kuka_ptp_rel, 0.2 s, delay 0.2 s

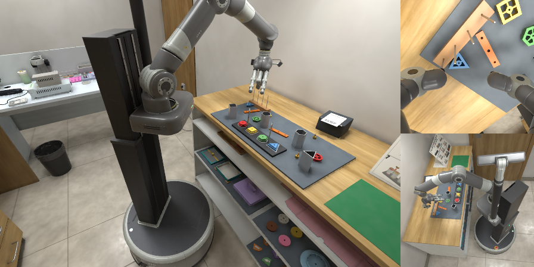R joints -50 41 -2 80 -23 75 127, 477 462 147, -1 -9 -100, -15 -98 9, 49, tips 0 -37 158, 30 122 160, 0 35 160, -30 123 159. Torso joints 775. Base. Camera 406 -703 605, -20 79 -58, 97 23 -2

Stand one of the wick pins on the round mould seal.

PTP_REL {A1 -0.03, A2 0.23, A3 0.00, A4 -0.29, A5 -0.12, A6 0.09, A7 -0.17}
